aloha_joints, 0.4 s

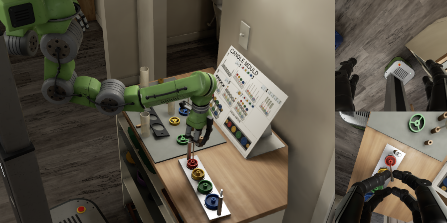R joints 35 -11 72 46 129 138 78, 442 -441 155, 1 2 -100, 96 26 1, 1, tips 19 -7 147, 18 10 147, -18 7 146, -18 -6 146. L joints 45 -21 95 44 108 162 -170, 363 479 249, 0 0 -100, 61 -79 0, 126, tips 18 74 147, 18 -74 147, -18 -74 147, -18 74 147. Torso joints 836. Base. Camera -302 -1359 1200, 44 66 -61, 83 -55 0
[0.785, -0.370, 1.657, 0.762, 1.877, 2.826, -2.961, 1.00, 0.018, 0.074, 0.147, 0.018, -0.074, 0.147, -0.018, -0.074, 0.147, -0.018, 0.074, 0.147, 0.608, -0.185, 1.259, 0.807, 2.250, 2.409, 1.360, 0.01, 0.019, -0.007, 0.147, 0.018, 0.010, 0.147, -0.018, 0.007, 0.146, -0.018, -0.006, 0.146, 0.836, 0.000, 0.000, 0.000]

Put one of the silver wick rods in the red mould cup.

[0.785, -0.369, 1.656, 0.762, 1.877, 2.826, -2.960, 1.00, 0.018, 0.074, 0.147, 0.018, -0.074, 0.147, -0.018, -0.074, 0.147, -0.018, 0.074, 0.147, 0.617, -0.172, 1.169, 0.841, 2.320, 2.333, 1.407, 0.00, 0.019, -0.002, 0.145, 0.018, 0.003, 0.145, -0.018, 0.003, 0.144, -0.018, -0.002, 0.144, 0.836, 0.000, 0.000, 0.000]
